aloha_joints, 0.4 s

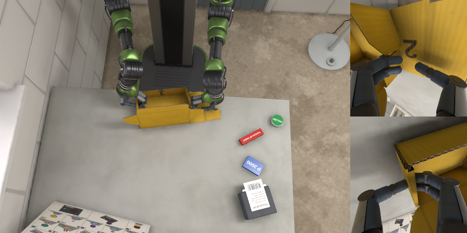R joints -17 -5 105 -25 -89 -71, 491 -109 39, 31 33 -89, -11 94 31, 4, tips 0 -8 125, 12 11 129, -12 14 131. L joints -2 -5 104 -12 -91 -84, 474 164 29, 19 -47 -86, 3 88 -48, 23, tips 0 21 129, 12 -19 130, -12 -20 130. Torso joints 750. Base. Camera 969 107 1435, -30 -3 -95, -8 100 -1
[-0.043, -0.083, 1.821, -0.213, -1.580, -1.464, 0.18, 0.000, 0.021, 0.129, 0.012, -0.019, 0.130, -0.012, -0.020, 0.130, -0.304, -0.087, 1.840, -0.445, -1.545, -1.236, 0.03, 0.000, -0.008, 0.125, 0.012, 0.011, 0.129, -0.012, 0.014, 0.131, 0.750, 0.000, 0.000, 0.000]

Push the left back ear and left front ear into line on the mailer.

[-0.153, -0.091, 1.829, -0.229, -1.606, -1.361, 0.19, 0.000, 0.021, 0.130, 0.012, -0.020, 0.130, -0.012, -0.021, 0.130, -0.299, -0.086, 1.819, -0.434, -1.533, -1.233, 0.00, 0.000, 0.005, 0.116, 0.012, -0.002, 0.122, -0.012, -0.003, 0.122, 0.749, 0.000, 0.000, 0.000]
